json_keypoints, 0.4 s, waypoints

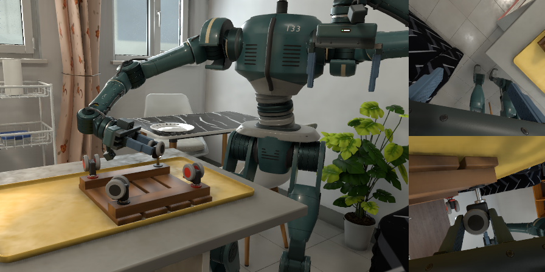R 467 -216 89, -10 96 -27, -100 -10 0, 41. L 442 232 285, 0 0 -100, 0 -100 0, 110. Base. Camera 1244 280 332, -89 -40 -22, -41 91 3
{"right": {"points": [478.6, -330.9, 120.6, 497.3, -212.8, 88.7, 436.9, -218.8, 88.7]}, "left": {"points": [442.1, 231.6, 405.4, 442.2, 166.5, 285.4, 442.0, 296.5, 285.4]}, "base": [0.0, 0.0, 0.000]}

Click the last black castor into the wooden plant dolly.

{"right": {"points": [478.3, -330.7, 110.3, 490.7, -213.3, 78.3, 443.2, -218.0, 78.3]}, "left": {"points": [442.1, 231.5, 405.4, 442.1, 166.5, 285.4, 442.0, 296.5, 285.4]}, "base": [0.1, 0.0, 0.000]}
